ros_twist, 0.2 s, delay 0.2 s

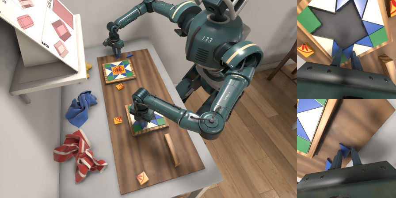R 406 -495 30, 0 0 -100, 62 -79 0, 27. L 477 134 47, 0 1 -100, -59 81 0, 27. Base. Camera 652 602 842, -26 -58 -77, -91 42 -1

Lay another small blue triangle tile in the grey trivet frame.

right_twist: {linear: {x: 0.000, y: 0.000, z: 0.000}, angular: {x: 0.00, y: 0.00, z: 0.00}}
right_gripper: {position: 0.017}
left_twist: {linear: {x: 0.000, y: 0.000, z: 0.000}, angular: {x: 0.00, y: 0.00, z: 0.00}}
left_gripper: {position: 0.041}
cmd_vel: {linear: {x: 0.000, y: 0.000}, angular: {z: 0.00}}
